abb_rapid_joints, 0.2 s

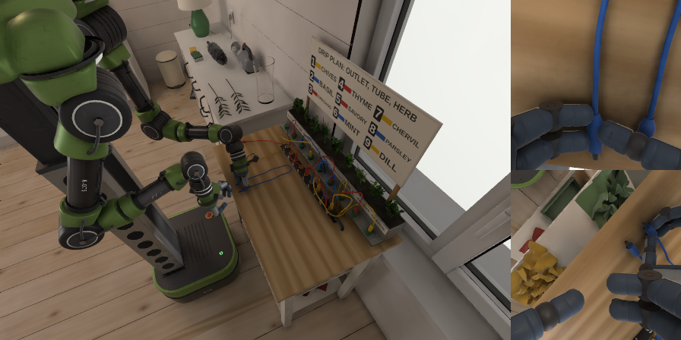R joints -6 -40 143 -18 -103 -45, 271 -210 841, 44 22 -87, 52 72 45, 18, tips 0 -18 129, 12 17 130, -12 17 130. L joints -41 0 99 31 -74 133, 361 -100 761, -7 0 -100, 6 -100 0, 4, tips 0 10 126, 12 -11 129, -12 -11 130. Torso joints 600. Base. Camera 244 -739 1608, 18 62 -77, 92 -38 -9
T_ROB_R: MoveAbsJ [-6.1,-40.3,142.5,-17.8,-103.3,-44.5], vmax, fine, tool0;
T_ROB_R: g_MoveTo 17.5;
T_ROB_R: Set_thumb [0.0,-17.7,129.2];
T_ROB_R: Set_index [11.5,16.7,130.4];
T_ROB_R: Set_middle [-11.5,17.1,130.4];
T_ROB_L: MoveAbsJ [-40.6,0.3,98.9,31.3,-73.6,133.5], vmax, fine, tool0;
T_ROB_L: g_MoveTo 3.5;
T_ROB_L: Set_thumb [0.0,10.1,126.1];
T_ROB_L: Set_index [11.5,-10.5,129.2];
T_ROB_L: Set_middle [-11.5,-10.6,129.7];
Set_torso [599.5];
Set_base [0.0,0.0,0.0];

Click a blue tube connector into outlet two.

T_ROB_R: g_MoveTo 17.2;
T_ROB_R: Set_thumb [0.0,-17.3,129.1];
T_ROB_R: Set_index [11.5,16.4,130.4];
T_ROB_R: Set_middle [-11.5,17.3,130.3];
T_ROB_L: MoveAbsJ [-40.5,0.4,101.3,31.0,-75.9,134.8], vmax, fine, tool0;
T_ROB_L: g_MoveTo 0.0;
T_ROB_L: Set_thumb [0.0,-3.5,117.3];
T_ROB_L: Set_index [11.5,1.2,122.2];
T_ROB_L: Set_middle [-11.5,1.9,121.9];
Set_base [0.0,-0.3,0.0];
